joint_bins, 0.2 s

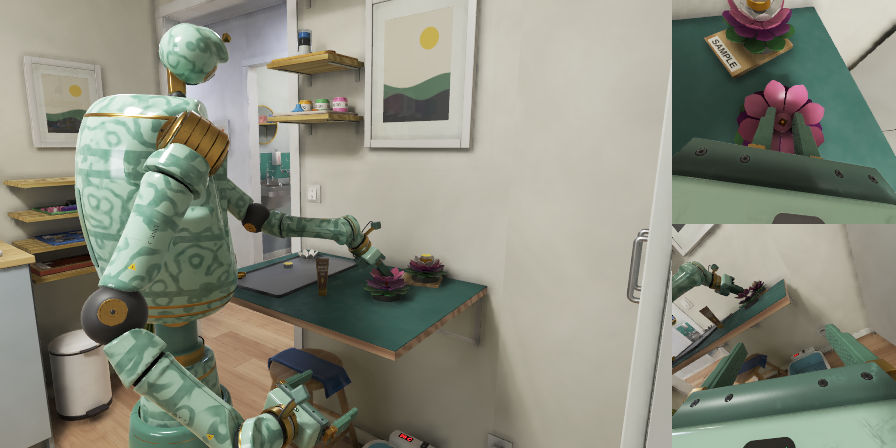R joints -32 21 14 74 -52 72 -138, 252 -361 -8, 87 48 -7, 44 -84 -32, 110. L joints 45 5 -54 65 21 -71 -110, 625 53 76, 69 -1 -72, -3 -100 -2, 25. Torso joints 429. Base. Camera -46 -1071 474, 40 90 -18, 91 -41 0

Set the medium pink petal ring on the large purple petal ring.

128 128 128 128 128 128 128 255 128 128 128 127 127 129 128 48 128 128 128 128
